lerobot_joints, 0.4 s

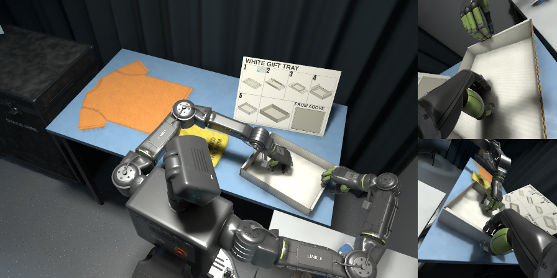R joints 69 76 -56 78 133 -90 -75, 427 -399 865, 6 25 -97, 17 95 25, 22, tips 15 28 124, 21 65 125, 4 65 124, -12 66 121, -27 68 109. L joints 99 -2 -97 83 -97 50 -153, 443 -198 817, 1 0 -100, -46 89 -1, 30, tips 12 -24 123, 21 -70 125, 4 -69 125, -12 -72 121, -28 -74 110. Torso joints 232. Base. Camera -324 -269 1892, 56 29 -78, 48 -88 1
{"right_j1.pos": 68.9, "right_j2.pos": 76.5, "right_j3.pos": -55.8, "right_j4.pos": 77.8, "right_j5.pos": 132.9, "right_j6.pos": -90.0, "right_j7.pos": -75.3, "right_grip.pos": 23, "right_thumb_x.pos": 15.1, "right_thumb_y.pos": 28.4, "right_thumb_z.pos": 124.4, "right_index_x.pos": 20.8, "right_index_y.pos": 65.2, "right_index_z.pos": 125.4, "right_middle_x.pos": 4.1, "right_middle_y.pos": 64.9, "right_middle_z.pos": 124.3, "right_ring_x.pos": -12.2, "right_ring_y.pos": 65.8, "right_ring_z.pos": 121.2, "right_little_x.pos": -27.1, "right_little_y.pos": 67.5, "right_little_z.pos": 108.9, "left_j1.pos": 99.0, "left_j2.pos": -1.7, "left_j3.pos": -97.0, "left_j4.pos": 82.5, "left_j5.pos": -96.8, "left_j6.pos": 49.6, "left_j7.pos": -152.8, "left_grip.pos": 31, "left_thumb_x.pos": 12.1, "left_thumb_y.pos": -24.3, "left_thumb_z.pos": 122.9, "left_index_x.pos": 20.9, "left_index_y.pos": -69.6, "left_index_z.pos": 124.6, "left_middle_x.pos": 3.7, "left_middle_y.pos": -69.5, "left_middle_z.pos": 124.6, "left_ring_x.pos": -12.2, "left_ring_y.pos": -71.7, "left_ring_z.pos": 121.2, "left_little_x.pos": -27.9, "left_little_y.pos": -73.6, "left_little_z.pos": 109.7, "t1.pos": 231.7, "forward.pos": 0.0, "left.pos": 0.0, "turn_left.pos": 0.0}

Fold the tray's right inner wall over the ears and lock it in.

{"right_j1.pos": 68.9, "right_j2.pos": 76.2, "right_j3.pos": -56.1, "right_j4.pos": 77.6, "right_j5.pos": 132.1, "right_j6.pos": -90.5, "right_j7.pos": -75.0, "right_grip.pos": 28, "right_thumb_x.pos": 15.1, "right_thumb_y.pos": 26.4, "right_thumb_z.pos": 124.4, "right_index_x.pos": 20.8, "right_index_y.pos": 67.4, "right_index_z.pos": 125.0, "right_middle_x.pos": 4.9, "right_middle_y.pos": 69.0, "right_middle_z.pos": 127.5, "right_ring_x.pos": -12.2, "right_ring_y.pos": 67.8, "right_ring_z.pos": 121.2, "right_little_x.pos": -27.1, "right_little_y.pos": 69.5, "right_little_z.pos": 108.9, "left_j1.pos": 98.8, "left_j2.pos": -1.9, "left_j3.pos": -97.4, "left_j4.pos": 82.4, "left_j5.pos": -97.0, "left_j6.pos": 49.6, "left_j7.pos": -152.6, "left_grip.pos": 29, "left_thumb_x.pos": 15.1, "left_thumb_y.pos": -26.3, "left_thumb_z.pos": 123.9, "left_index_x.pos": 20.9, "left_index_y.pos": -69.6, "left_index_z.pos": 125.6, "left_middle_x.pos": 3.7, "left_middle_y.pos": -70.5, "left_middle_z.pos": 125.6, "left_ring_x.pos": -12.2, "left_ring_y.pos": -72.7, "left_ring_z.pos": 121.2, "left_little_x.pos": -27.9, "left_little_y.pos": -74.6, "left_little_z.pos": 109.7, "t1.pos": 231.0, "forward.pos": 0.0, "left.pos": 0.1, "turn_left.pos": 0.0}
